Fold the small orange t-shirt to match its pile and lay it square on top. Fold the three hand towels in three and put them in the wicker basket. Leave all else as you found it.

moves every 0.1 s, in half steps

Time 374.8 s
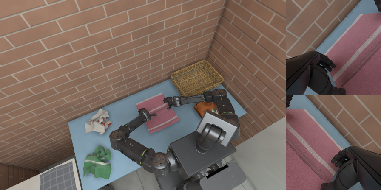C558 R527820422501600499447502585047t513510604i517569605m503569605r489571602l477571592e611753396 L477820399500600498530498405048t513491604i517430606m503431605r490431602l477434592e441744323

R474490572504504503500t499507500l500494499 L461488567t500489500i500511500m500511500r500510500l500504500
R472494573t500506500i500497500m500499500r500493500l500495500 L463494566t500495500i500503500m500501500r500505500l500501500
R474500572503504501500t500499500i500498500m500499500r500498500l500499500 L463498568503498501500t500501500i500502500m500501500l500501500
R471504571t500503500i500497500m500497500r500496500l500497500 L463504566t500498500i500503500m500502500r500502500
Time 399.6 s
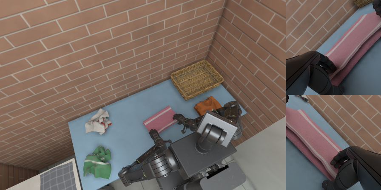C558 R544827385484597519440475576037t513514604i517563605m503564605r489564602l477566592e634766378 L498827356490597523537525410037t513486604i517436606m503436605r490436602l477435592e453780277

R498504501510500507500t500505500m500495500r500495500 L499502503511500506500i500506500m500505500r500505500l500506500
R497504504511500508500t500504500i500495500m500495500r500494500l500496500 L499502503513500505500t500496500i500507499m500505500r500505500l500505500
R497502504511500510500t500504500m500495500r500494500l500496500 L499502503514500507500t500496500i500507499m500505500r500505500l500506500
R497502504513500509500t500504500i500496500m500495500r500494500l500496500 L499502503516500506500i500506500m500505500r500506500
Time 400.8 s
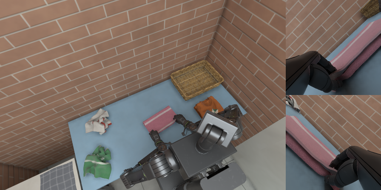C558 R542826387469587538446451568011t513524605i517549606m503548606r489544603l477548592e635770374 L497826359481587545533549419009t514475605i517454606m503453606r490456602l476454592e455782274

R497504504511500508500t499503499i500492499m500492499r500494499l500494500 L497504504511500506500t499492499i500509497m500508498r500506499l500505500
R499504503i500491498m500492499l500494500 L499504503508500503500t499497500m500507499r500505500l500505500
R498504501i500491498m500492499l500495499 Lt498495499i500504499m500504499l501504500
Rt500517496i499492497m501496497 L498504501t500484495i499508497m501506497
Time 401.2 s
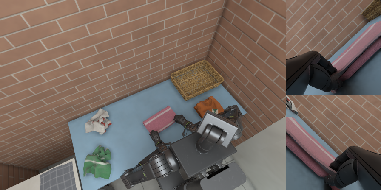C558 R541826388467585541447447566008t513523605i518543606m502543607r489540602l477541592e635771373 L497826360479584549532553422007t514476606i518457606m503456607r489461603l477459592e456782274

Rt502527491i499488495m501494495r501498500 Lt501473490i498513494m501508495
Rt503535486i498485493m501492494l500499500 Lt502467486i498517492m501510494
hold
Rt502532486
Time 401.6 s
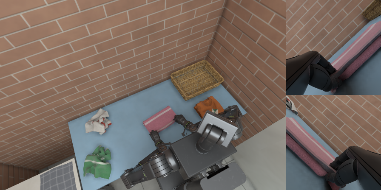C558 R541826388467585541447447566002t514528605i519543606m502542605r490539602l477540591e635771373 L497826360479584549532554422004t514473605i517456606m503456606r489461603l477460592e456782274

Rt502531486i497484492m502491496 Li499518492
hold
hold
Lm501511495
Ri498482492
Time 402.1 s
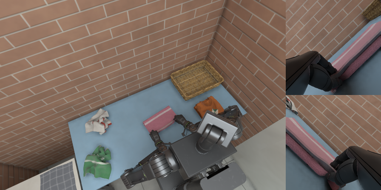C558 R541826388467585541447447566001t514529605i518544606m502543606r490539602l477540591e635771373 L497826360479584550532554422004t514474605i518458606m503456606r489461603l477460592e456782274

R501502502 L497502499t502468486
R500496504 L496494500499500498500i497518492e498498492
R498486510 L492486502m503511495e500498487
R497476512 L489476505497500499500e502498481
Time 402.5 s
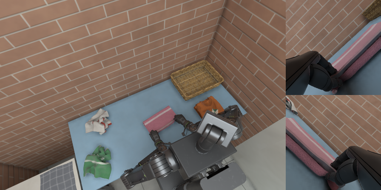C558 R541825388467585541447447566001t514530605i517544606m502543606r490538602l477540591e635771373 L496825360480585549532553422004t515474606i519458605m503457607r489461603l477460592e456782273

R494468516 L487468510497500499500e504498480
R494464516 L488462512m498511494e506500480
R493464514499502498500 L490462511499500498500e506502484
R493464512 L492464511e506502489
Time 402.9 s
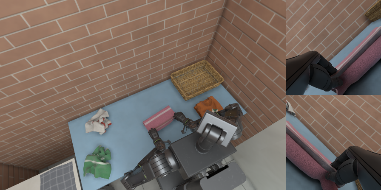C558 R540819391467585541447447567001t514530605i517544606m502543606r490538602l477540591e636768375 L494819362481586548533552421003t515474606i519458605m504458607r489461603l477460592e457782269

R493470510497500499500 L492470511t501467485e503500496
R495476509 L493478508498500501500
R496484506499500498500 L494486505
L496492502
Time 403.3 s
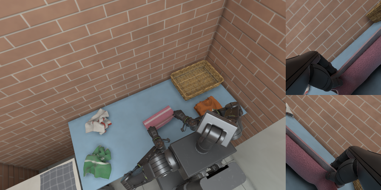C558 R539814393468586540447448567001t514530605i517544606m502543606r490538602l477540591e636767377 L493815364481586547533551420003t515474606i519458605m502458607r489461603l477460592e457782269

hold
R502502499500500500500
R502502499
hold
R502500499 L500500500
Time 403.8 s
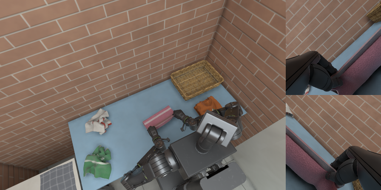C558 R539814393468586540447449567001t514530605i517544606m502543606r490538602l477540591e636767377 L493814364481586547533551420003t515474606i519458605m502458607r489461603l477460592e457782269

R497490504 L497490504
R493476510 L492478511500498500500
R487458519499500498500 L487460519e502502508
R481444526 L482446528e503506512
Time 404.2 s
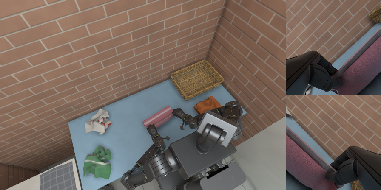C558 R537809395468586540447449568001t514530605i517544606m502543606r490538602l477540591e635765378 L492809366480586547533551420003t515474606i519458605m502458607r489461603l477460592e457782270

R477436531 L480436534499500498500e510510513
R476434533 L479434536e506510522
R475434536 L478432537e505508529
R473434537 L474432539e507510534
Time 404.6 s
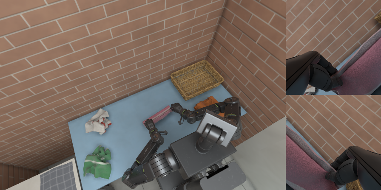C558 R533798401469586540447450568001t514530605i517544606m502543606r490538602l477540591e633761383 L488798373481587546533550420003t515474606i519458605m502458607r489461603l477460592e458784273

R472432540 L470432540e502506541
R470432540 L469434543e494498549
R469434543500500500500 L468436544e484490556
R470438545 L468438544e482486559
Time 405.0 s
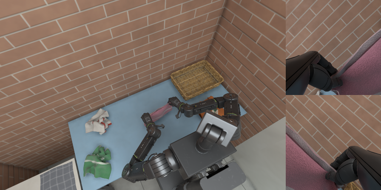C558 R528786409469586539446450568001t514530605i517544606m502543606r490538602l477540591e630756388 L483787381481587546534550420003t515474606i519458605m502458607r489461603l477460592e457784281

R471444547 L469444543e483486559
R474448548 L474448543e485484558
R478454548 L479454545
R482458551 L485458544500498500500
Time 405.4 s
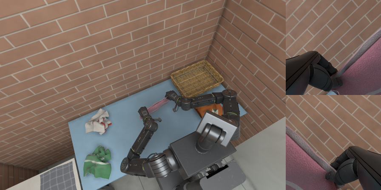C558 R523778417469587539446450568001t514530605i517544606m502543606r490538602l477540591e626751392 L478778389481587546534550420003t515474606i519458605m502458607r489461603l477460592e455782290

R489460556500498500500 L492462548
R495462560500496500500 L500462551501496502500e520498570
R503464563 L506462555503496501500e573532572
R509464566501496502500 L513464556503494501500e625556574
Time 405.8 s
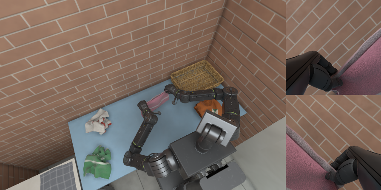C558 R522771428469587539445450567001t514530605i517544606m502543606r490538602l477540591e625746394 L478771398480587546535550421003t515474606i519458605m502458607r489461603l477460592e459782301

R514466568501494502500 L520468557500492500500e651556577
R518468571501494502500 L525472559500490500500e642532581
R524470575500494500500 L532474563500490500500e620508581
R526472578500492500500 L535476565501490502500e598490578
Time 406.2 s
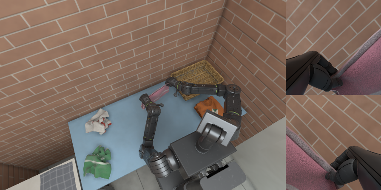C558 R525766441467587537443450565001t514530605i517544606m502543606r490538602l477540591e628741395 L482766409478587544539549422003t515474606i519458605m502458607r489461603l477460592e482789314

R531476580500492500500 L540476567501490502500e580478575
R534478581501492502500 L545478567501488502500
R537482578503492501500 L548482564503488501500
R535486574503492501500 L547486558502488499500
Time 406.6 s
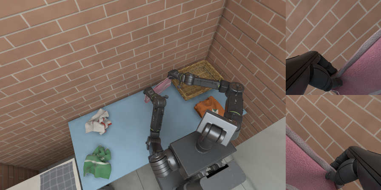C558 R531762455465587535439450562001t514530605i517544606m502542606r490538602l477540591e630735395 L490762421475587543544550425003t514474606i519458605m502458607r489461603l477460592e494785326

R530490559e499462507 L539492546
R523494544500496500500e498470505 L530494535500494500500
R514496524 L516498519
R505496511500498500500
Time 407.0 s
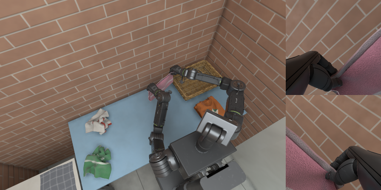C558 R535761463464587534438450560001t514530605i517544606m502542606r490538602l477540591e630731396 L495761427474587542547549427003t514474606i519458605m502458607r489461603l477460592e499781332

hold
hold
hold
R500502496
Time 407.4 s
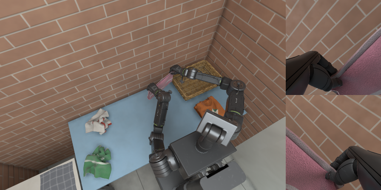C558 R535761463464587534438450560001t514530605i517544606m502542606r490538602l477540591e630730396 L495761427474587542547550427003t514474606i519458605m502458607r489461603l477460592e500781332

hold
hold
hold
hold
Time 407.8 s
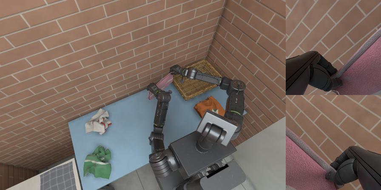C558 R535761463464587534438450560001t514530605i517544606m502542606r490538602l477540591e630731396 L495761427474587542547550427003t514474606i519458605m502458607r489461603l477460592e500781332

hold
hold
B500500499
B504496491
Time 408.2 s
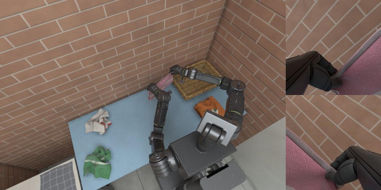C558 R535761463464587535438450560001t514530605i517544606m502542606r490538602l477540591e631731396 L495761427474587542546550427003t514474606i519458605m502458607r489461603l477460592e500781332

B510489476
L503502501 B517482459
B522476445
B525471435
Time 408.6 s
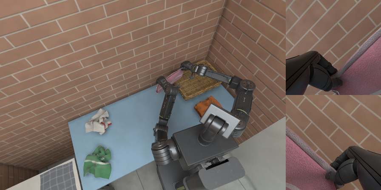C558 R562761475469587539446450568001t514530605i517544606m502543606r490538602l477540591e645731396 L518761445480587545537549421003t515474606i519458605m502458607r489461603l477460592e508780347

B526469431
B526470433
B524473440
B519478451
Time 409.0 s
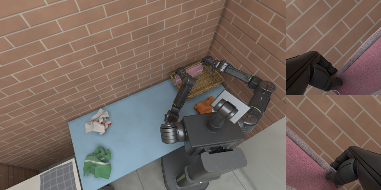C558 R606761485476587544460450577001t513530605i517544606m502543606r490538602l477540591e672731392 L556761464488587548521550416003t516474606i519458605m502458607r489461603l477460592e528781370

B513485466
L493498494502500499500 B506493483
hold
hold
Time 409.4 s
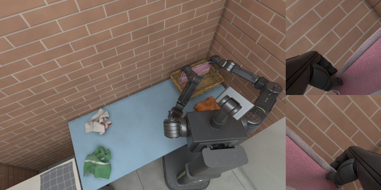C558 R615761485478586545463450578001t513530605i517544606m502543606r490538602l477540591e681731389 L565761466490587549517550415003t516474606i519458605m502458607r489461603l477460592e536781377

hold
hold
L503504501
hold
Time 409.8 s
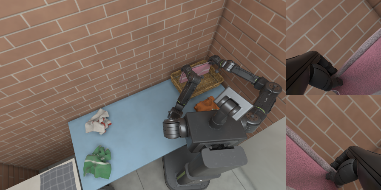C558 R616761486478587545463450578001t513530605i517544606m502543606r490538602l477540591e680731389 L565761467490587549517550415003t516474606i519458605m502458607r489461603l477460592e536781377

hold
hold
hold
hold
